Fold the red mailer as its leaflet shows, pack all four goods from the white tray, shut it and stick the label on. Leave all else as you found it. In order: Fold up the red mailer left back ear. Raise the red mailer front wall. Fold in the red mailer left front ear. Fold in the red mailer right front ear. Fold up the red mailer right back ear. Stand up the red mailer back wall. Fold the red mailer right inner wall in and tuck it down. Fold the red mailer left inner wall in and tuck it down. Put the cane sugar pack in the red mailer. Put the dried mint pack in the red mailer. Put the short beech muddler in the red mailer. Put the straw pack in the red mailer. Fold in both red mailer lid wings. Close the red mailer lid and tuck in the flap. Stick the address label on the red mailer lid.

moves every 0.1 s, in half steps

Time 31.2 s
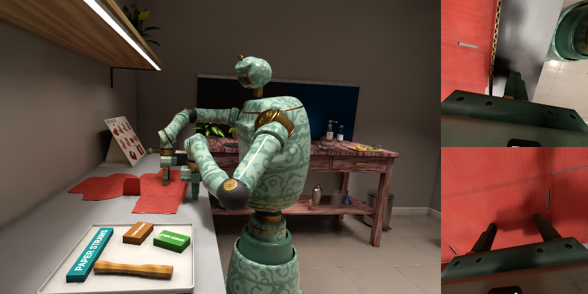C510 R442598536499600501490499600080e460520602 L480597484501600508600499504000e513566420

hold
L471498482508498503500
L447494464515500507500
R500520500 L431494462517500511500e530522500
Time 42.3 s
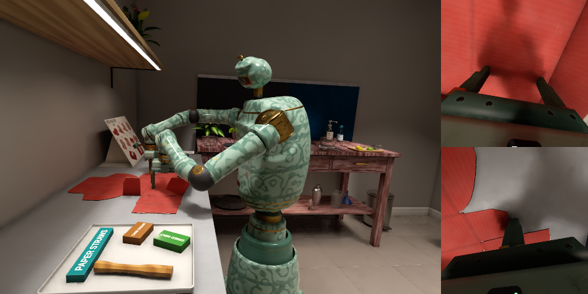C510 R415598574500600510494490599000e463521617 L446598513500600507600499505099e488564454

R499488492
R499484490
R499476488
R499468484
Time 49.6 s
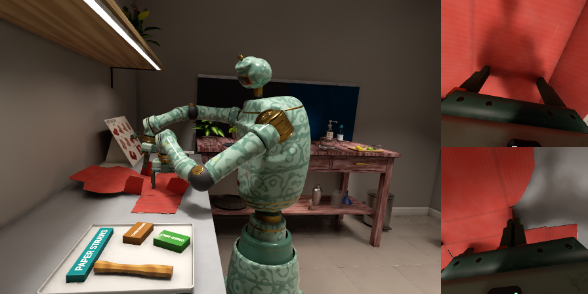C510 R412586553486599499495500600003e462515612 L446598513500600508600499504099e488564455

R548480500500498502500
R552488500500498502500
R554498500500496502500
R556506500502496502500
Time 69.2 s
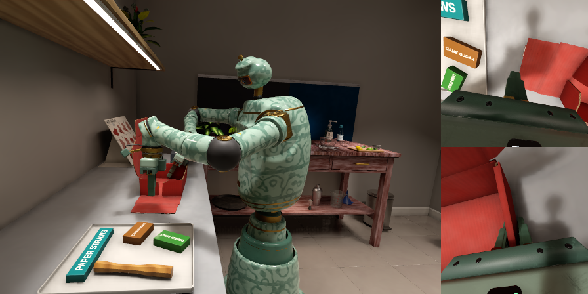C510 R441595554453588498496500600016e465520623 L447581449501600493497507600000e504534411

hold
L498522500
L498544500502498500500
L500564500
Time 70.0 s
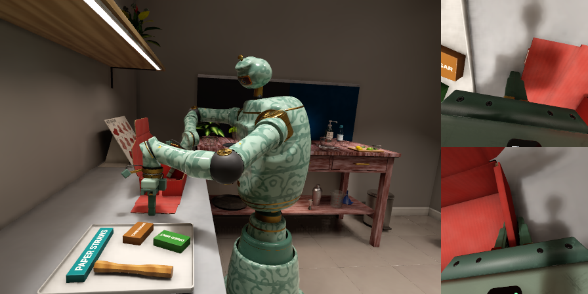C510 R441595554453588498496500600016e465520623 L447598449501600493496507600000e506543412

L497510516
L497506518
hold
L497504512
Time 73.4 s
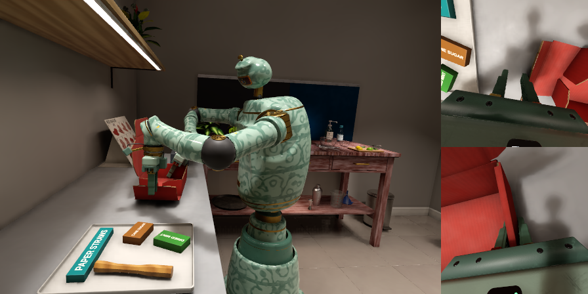C510 R441595554453588498496500600016e465520623 L446579457501600494497506600028e500533414

L497438544
L494446548500500502513
L480460553499500512500
L468474556500500524510e476502526
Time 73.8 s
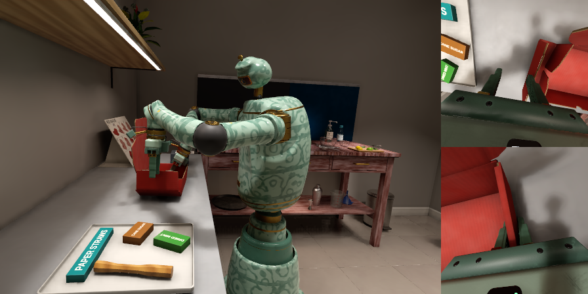C510 R441595554453588498496500600016e465520623 L444567466496600493497507600052e494525418

L473488562508500531500e489524515
L487498563513502533508e500534506
L493508558518504531500
L496518552522506530507
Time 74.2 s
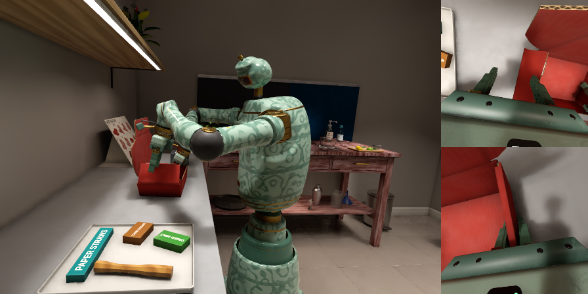C510 R441595554453588498496500600016e465520623 L441566477476597499497501600070e493531420

L496526546524508526500
L495530542526510524503
L493536538526512522500
L495540536525514518500
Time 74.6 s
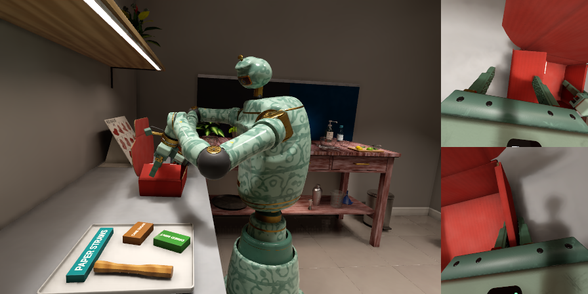C510 R441595554453588498496500600016e465520623 L440570487458589517504483598079e499544418

L507544535523514514500
L519542534519512508495
L516528531508506503500
L502518528496498500487
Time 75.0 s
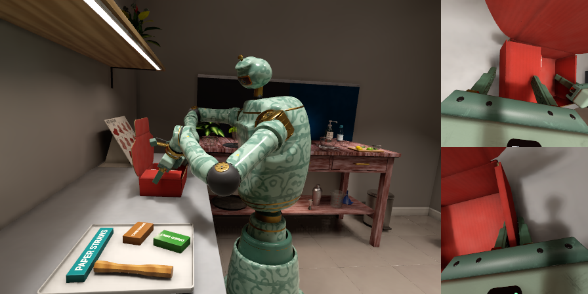C510 R441595554453588498496500600016e465520623 L442578495452581534514469594075e505554418

L494520520484492499500
L491526509474486498500
L494532502470484500500
L492534499470484500496
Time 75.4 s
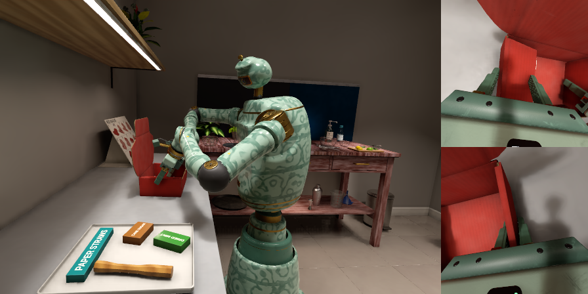C510 R441595554453588498496500600016e465520623 L441583498451585516506484599062e497554425

L492538495474486500500
L495536492478488500493
L497534488
L497530486496498498489
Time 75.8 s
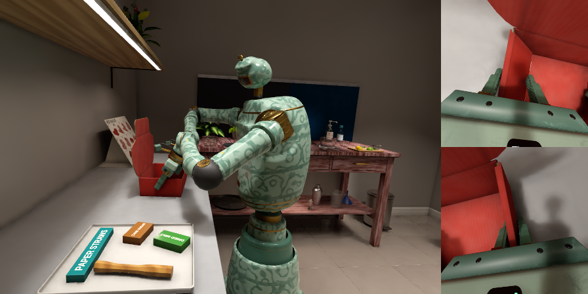C510 R441595554453588498496500600016e465520623 L441590496450586499497499600051e494555431

L499522484
L499512486500500498487
L497502488
L497496486500500500487
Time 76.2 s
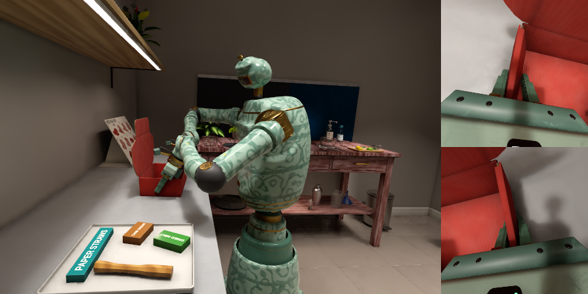C510 R441595554453588498496500600016e466520623 L441593494451587499497499600029e496556429

L497494486
L495496486
L495498490496500502490
L495498492496500502491
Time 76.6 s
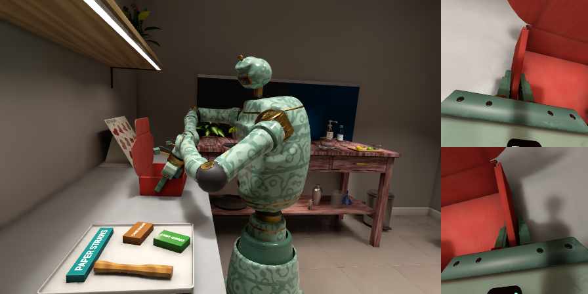C510 R441595554453588498496500600016e465520623 L441592492450587500497498600014e497556427

L496500496496500500493
L496498496498500500494
L496498498500500500495
L496498498500500500495
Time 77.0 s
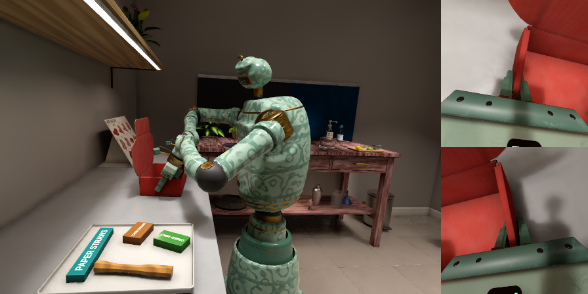C510 R441595554453588498496500600016e465520623 L441592492451587498496500600009e496556428

L496498498500502500495
L496500498
L496506500
L496510500
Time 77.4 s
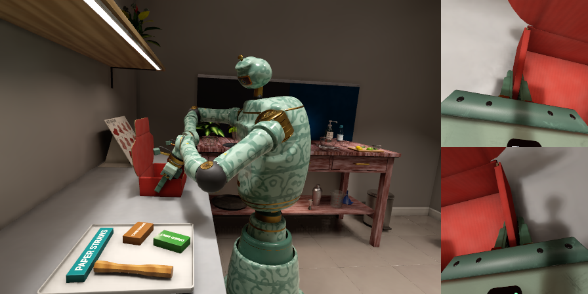C510 R441595554453588498496500600016e465520622 L441592492451587498496500600009e496556428

L496516500
R494522504 L496522500
L496528500
L496534500
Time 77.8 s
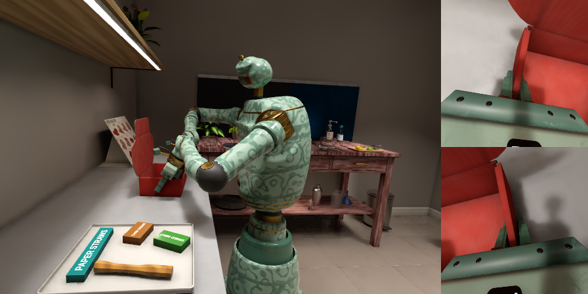C510 R441595554453588498496500600016e465520622 L441592492450587498496500600009e497556428

L498538500
L498542500
L498542500
L496538500502502498506
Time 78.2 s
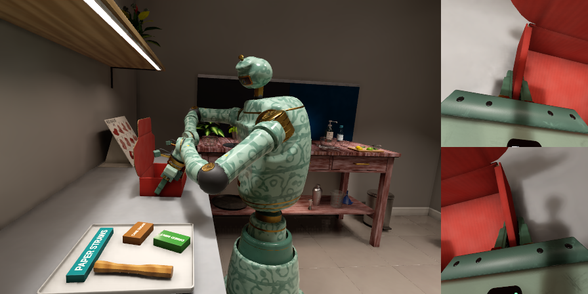C510 R441595554453588498496500600016e465520622 L441594492450587498496500600009e497557428

R496504500500500500500 L496504500500500500500
L494500500
R492502499
hold
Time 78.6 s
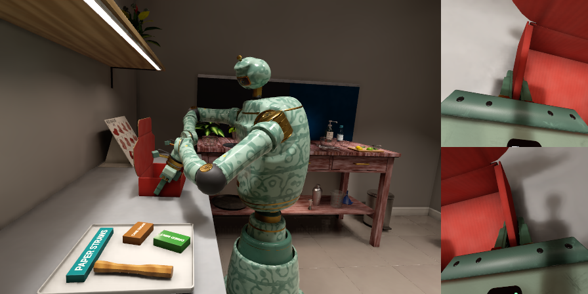C510 R440595554455589498496500600016e465519622 L440595492451587498496500600009e497557428

L500498500500500502500
R500502502500500502507 L500498500500500500510
R502486502500500504500 L502482500500502502509
R506464502500500506507 L504464500500502502519
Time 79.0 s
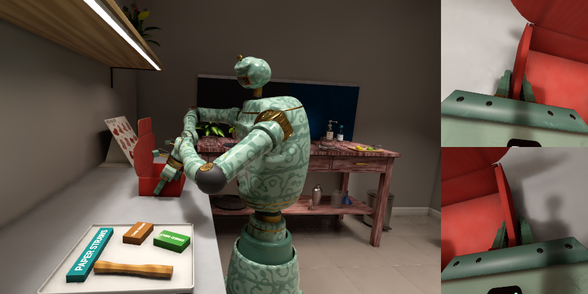C510 R441594554453588498496500600023e466519623 L440593491451587498496500600018e497556428

R516438505500500502500 L514444497500502498500
R527424510501500492500 L523432494501502492500
R541416515501500482500 L535426489501502482500
R551414520500500474500 L545424485500500474500
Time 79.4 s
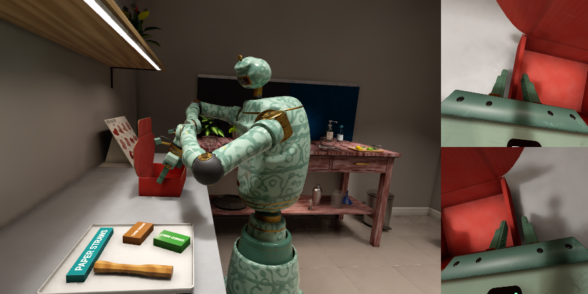C510 R446579556457590498496500600030e468508627 L445580490456590499498500600030e494547425

R553422536500500470500 L545428485500500474500
R550436556502498470503 L539438487500500476500
R538460577502496474500 L529456490499500482500
R529484595502496478500 L521470494499500488500
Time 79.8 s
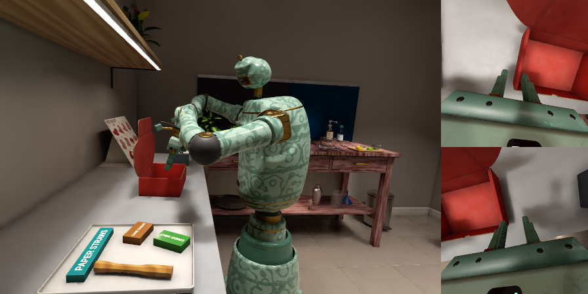C510 R455565567476597499495500600033e478500639 L453566488470596500498499600030e491533422

R524496604501498482500 L512486497499500492500
R522498604501496482504
R522498604501496482500
R520498604501496484500 L500500500
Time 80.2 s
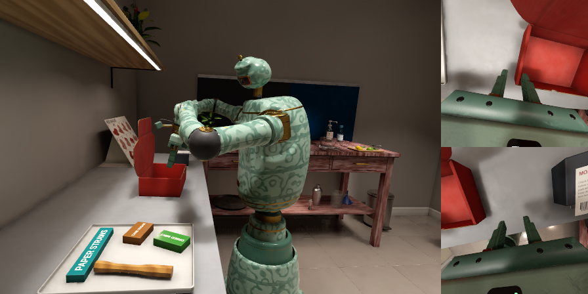C510 R459565589488599499492500600037e495506656 L454565487474596500498500600030e491530422

R521500596503496486500
R517500586503498486500
R513498563503498490500
R509500543501498492500
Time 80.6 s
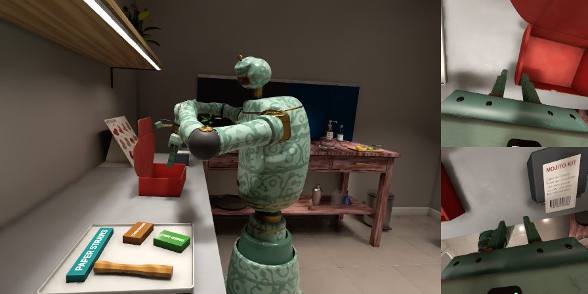C510 R463564607497600499490500599037e509512665 L454565488474597500498500600030e491530422

R504500522
hold
R502500502
hold
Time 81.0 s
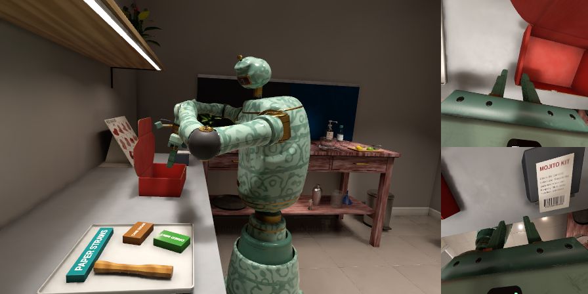C510 R463564610499600499489501599037e511513665 L454565488474597499498500600030e491530422

hold
R500500500
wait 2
R502498500 L502498500
L504498500
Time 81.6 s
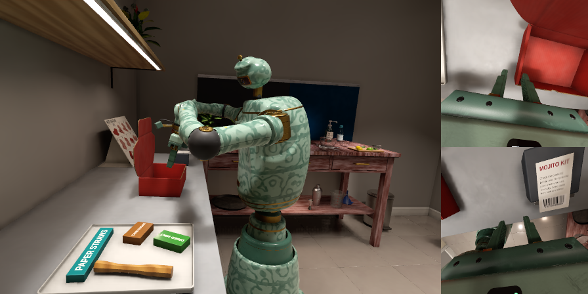C510 R463564610499600499489500599037e511513665 L454565488474597499498500600030e491530422

R502498500
hold
hold
B500501499
B504505490
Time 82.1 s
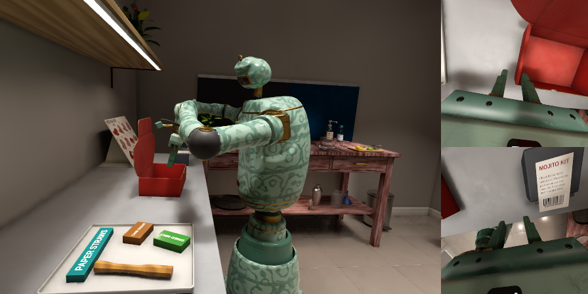C510 R464564610499600499490501599037e511513665 L454564488474597499498500600030e491530422

B509511475
B511514467
B509512472
hold
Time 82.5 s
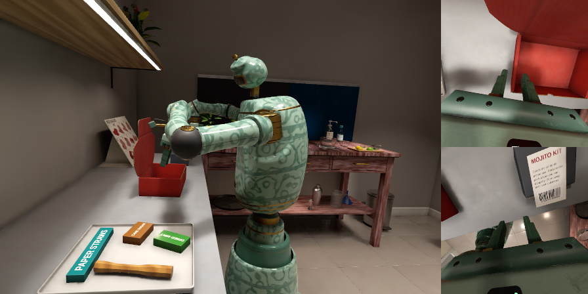C510 R466564612499600500498500600037e518514664 L447565491474597502506500600030e479530423

hold
hold
hold
R500500498
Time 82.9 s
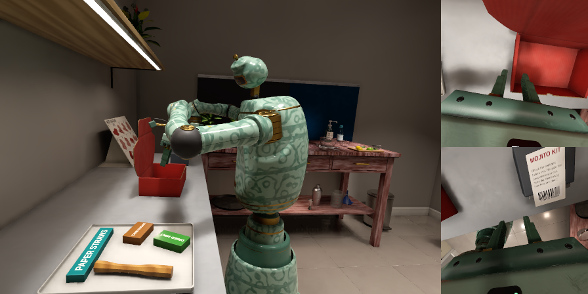C510 R466564612499600499497500600037e518513664 L447565491474597502506500600030e479530423

hold
hold
L502500472496516500503
L501502440490534497509
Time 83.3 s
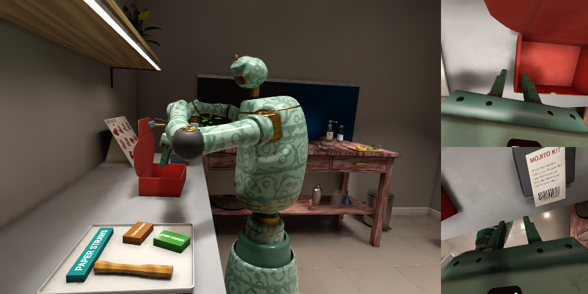C510 R466564612499600499497501600037e518513664 L447565488474597502514502599039e480530421

L501502406486552495500
L503502386482566495505e572526431
L504504374480572494500e579522434
L504504372478574494506e581516440
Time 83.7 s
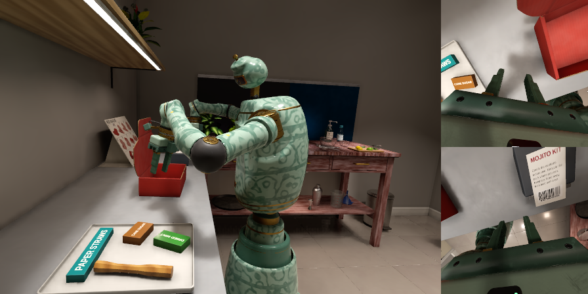C510 R466564612499600499497501600037e518514664 L448565463479598501558511581050e495535407

L502504368478576494500e580510448
L502504368479576492506e578502454
L502504368479576492500e571500463
L502502370478574494505
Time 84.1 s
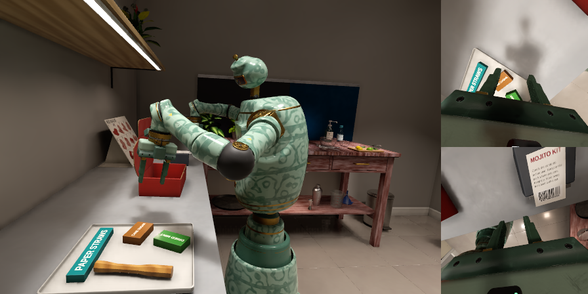C510 R466564612499600499497501600037e518514664 L449566435484599497592516535061e511536397

L502504374478572494500
L501504382480566494500
L501504406484554497500
L501502432488540497500
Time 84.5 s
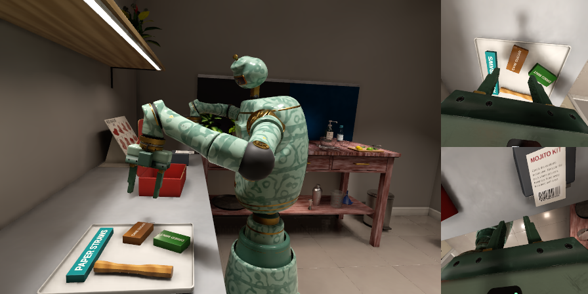C510 R466564612499600499497501600037e518514664 L450567413485599492598514490061e522534393

L501500464
L501500488496506500500
hold
hold
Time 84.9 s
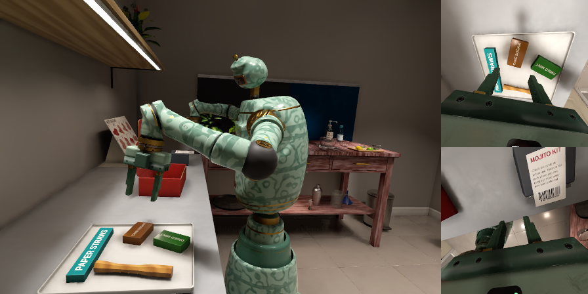C510 R466564612499600499497500600037e518514664 L450567410485598491598513484061e524534393

L500498500
hold
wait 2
L496530506505500492500
L491560509509502485500
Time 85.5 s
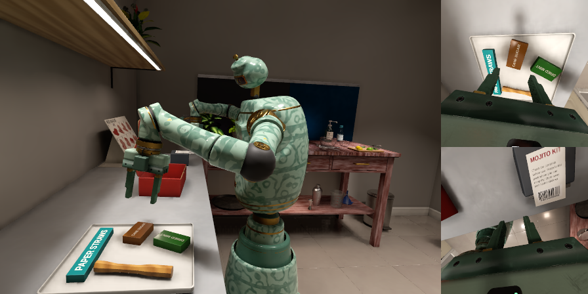C510 R467564612499600500497500600037e518514664 L449571411489599493598510485061e523535393

L489584511512502481500e470550522
L491590511512502481503e472554524
L495584510507502489500
L498570504502500496500
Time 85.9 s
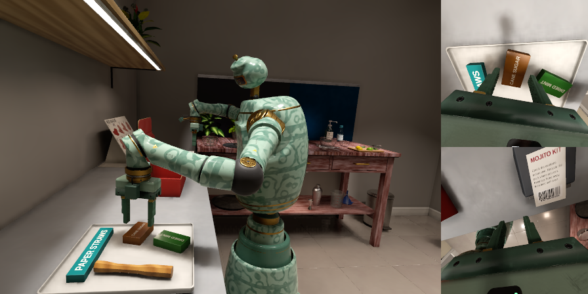C510 R466564612499600500497500600037e518514664 L448587413500600500599500483061e517545398

L500552500
L502538500500500500497
L502520500500500500497
L500506500500500500497
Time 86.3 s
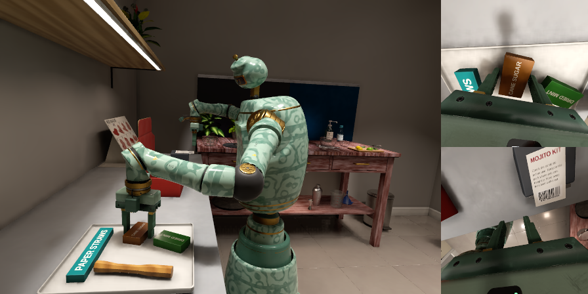C510 R466564612499600500497500600037e518514664 L448596413500600500599500484061e518549399

L500500500500500500497
L500498500500500500497
L500498500500500500497
L500498500500500500497
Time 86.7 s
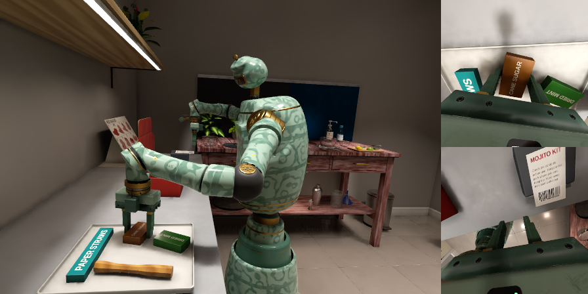C510 R466564612499600500497500600037e518514664 L448596412500600500599500484055e518549399

L502500500500500500497
L502500500500500502497
L500498500500500502497
L500498500500500500497
